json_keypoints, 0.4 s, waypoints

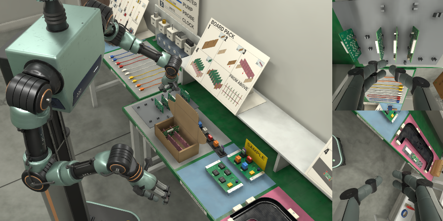R 440 -215 291, 47 15 -87, 89 -8 46, 20, tips 0 -19 145, 12 18 146, -12 18 146. L 249 581 101, -21 31 -93, -75 -66 -5, 4, tips 0 11 145, 12 -10 147, -12 -10 146. Base. Camera 656 -916 1341, -20 72 -67, 96 26 0
{"right": {"points": [384.1, -232.9, 396.0, 422.4, -213.6, 282.2, 457.5, -216.7, 300.4], "thumb": [0.0, -19.2, 145.2], "index": [11.5, 17.6, 146.4], "middle": [-11.5, 17.6, 146.4]}, "left": {"points": [274.6, 543.8, 212.8, 240.2, 572.6, 100.8, 258.4, 588.7, 102.0], "thumb": [0.0, 11.2, 145.3], "index": [11.5, -10.2, 146.8], "middle": [-11.5, -10.2, 146.3]}, "base": [0.0, 0.0, 0.000]}

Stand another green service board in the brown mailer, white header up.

{"right": {"points": [384.3, -233.0, 395.8, 422.4, -213.5, 281.9, 458.1, -216.7, 300.4], "thumb": [0.0, -19.5, 145.1], "index": [11.5, 18.1, 146.4], "middle": [-11.5, 18.1, 146.4]}, "left": {"points": [288.0, 569.0, 192.1, 249.9, 595.3, 80.7, 266.4, 612.8, 81.8], "middle": [-11.5, -10.3, 146.2]}}
